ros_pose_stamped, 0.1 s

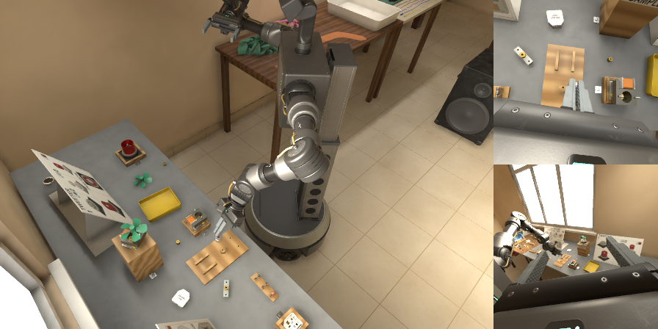R 395 -20 570, 27 96 -7, 96 -25 14, 110. L 367 617 121, 46 35 -82, 60 -80 0, 4. Base. Camera 260 1286 1216, 1 -68 -73, -100 -2 1
right_pose: {position: {x: 0.3946, y: -0.0199, z: 0.5700}, orientation: {x: -0.548, y: -0.483, z: -0.571, w: 0.373}}
right_gripper: {position: 0.1100}
left_pose: {position: {x: 0.3672, y: 0.6172, z: 0.1206}, orientation: {x: -0.905, y: -0.298, z: -0.288, w: 0.096}}
left_gripper: {position: 0.0039}
base: {forward: 0.0000, left: 0.0000, turn_left: 0.000}

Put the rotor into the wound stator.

right_pose: {position: {x: 0.3953, y: -0.0197, z: 0.5698}, orientation: {x: -0.549, y: -0.483, z: -0.571, w: 0.373}}
left_pose: {position: {x: 0.3903, y: 0.5883, z: 0.1344}, orientation: {x: -0.909, y: -0.286, z: -0.289, w: 0.092}}
left_gripper: {position: 0.0000}
